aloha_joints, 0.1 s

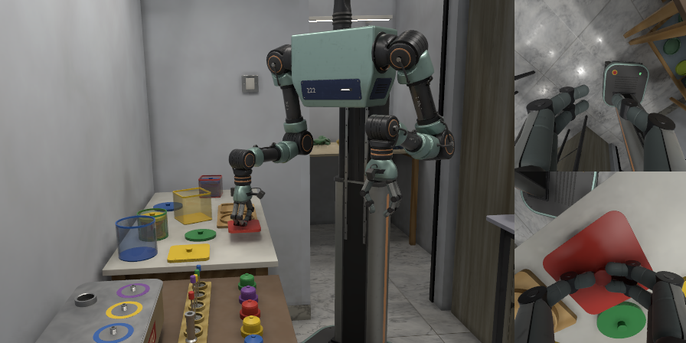R joints -17 -3 108 -2 -91 -17, 325 -222 848, 1 0 -100, 96 28 1, 10, tips 0 -14 127, 12 14 130, -12 13 129. L joints -26 10 137 10 -111 98, 262 259 971, 0 0 -100, 0 -100 0, 31, tips 0 24 146, 12 -23 147, -12 -23 147. Torso joints 870. Base. Camera 1404 816 1323, -73 -66 -19, -66 75 -3
[-0.458, 0.182, 2.398, 0.175, -1.930, 1.714, 0.24, 0.000, 0.024, 0.146, 0.012, -0.023, 0.147, -0.012, -0.023, 0.147, -0.296, -0.049, 1.892, -0.041, -1.585, -0.304, 0.08, 0.000, -0.014, 0.127, 0.012, 0.014, 0.130, -0.012, 0.013, 0.129, 0.870, 0.000, 0.000, 0.000]

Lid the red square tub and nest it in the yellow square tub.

[-0.464, 0.148, 2.409, 0.138, -1.937, 1.687, 0.24, 0.000, 0.025, 0.146, 0.012, -0.023, 0.147, -0.012, -0.023, 0.147, -0.307, -0.034, 1.902, -0.020, -1.577, -0.300, 0.00, 0.000, 0.000, 0.119, 0.012, 0.000, 0.122, -0.012, 0.000, 0.122, 0.870, -0.011, -0.016, -0.049]
